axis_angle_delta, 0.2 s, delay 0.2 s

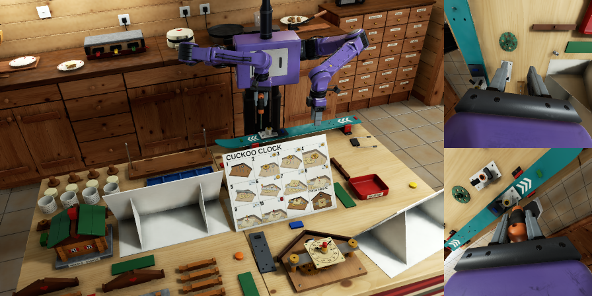R 365 -81 236, 2 -2 -100, -29 -96 2, 33. L 526 139 210, -1 0 -100, 100 0 -1, 42. Base. Camera 1932 -328 1078, -82 2 -57, 7 100 -6

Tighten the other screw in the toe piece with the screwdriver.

right position: 0.0 -0.2 0.1; rotation: 0.01 0.00 1.00 64.6; gripper: 0.0
left position: 0.0 0.0 0.0
base: 0.0 0.0 0.0
